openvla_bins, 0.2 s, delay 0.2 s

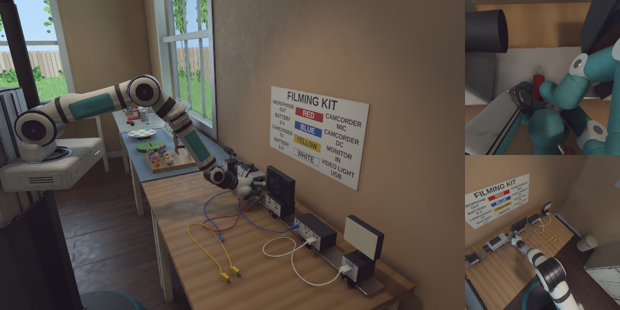R 121 180 1272, 77 41 49, -18 88 -45, 19, tips 0 24 110, 26 -8 108, 3 3 145, 16 -19 81, -17 -5 151. Base. Camera 649, -2 -94 -34

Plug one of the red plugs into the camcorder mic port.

127 130 129 128 128 128 31 128 128 128 128 128 128 128 128 128 128 128 128 128 128 128 128 128 128
